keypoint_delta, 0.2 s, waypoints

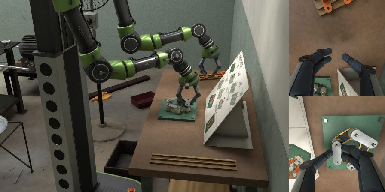R 182 763 1480, 0 100 0, -99 0 10, 19, tips 0 -18 145, 12 18 147, -12 17 147. L 321 726 1733, -1 100 0, 94 1 -34, 25, tips 0 22 145, 12 -20 146, -12 -21 147. Base. Camera 820, -1 44 90, 100 3 0

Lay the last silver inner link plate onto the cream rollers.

R500500500505500500495500501t500497500i500503500m500503500 L522505530496500504502500495t500500500i500500500m500500500
